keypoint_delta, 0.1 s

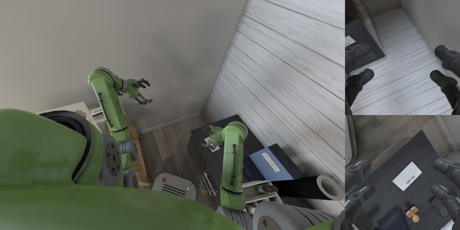R 218 665 263, -13 95 30, 29 -25 92, 75, tips 19 -46 147, 18 46 147, -18 46 147, -18 -46 146. L -147 492 463, 50 75 42, -16 -40 90, 78, tips 19 47 147, 18 -47 147, -18 -47 146, -18 47 146. Base. Head 17 57. Camera 1602, 0 84 54, 100 0 0

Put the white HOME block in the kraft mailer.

R499500500499501496502499504t500500500i500500500m500500500r500500500 L456502506466508512471518507t500501500i500499500m500499500r500501500 B500500500
